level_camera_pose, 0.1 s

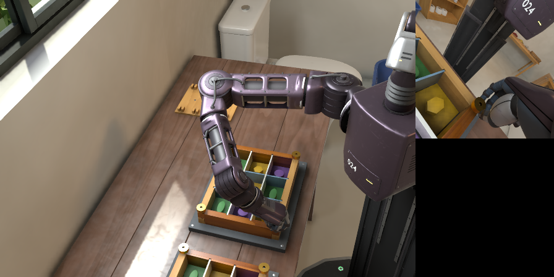R 96 1000 757, 1 100 0, 99 -1 -11, 5, tips 9 39 103, 21 65 105, 5 50 103, -8 33 49, -18 34 44. Base. Camera 1076, -5 67 74, 100 7 0
R524750439501600500599499489005t500500500i500500500m500500500r500500500l500500500 B500500500

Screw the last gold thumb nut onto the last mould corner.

R524750439501600500597499474000t509521489i497483496m500499499r500501499
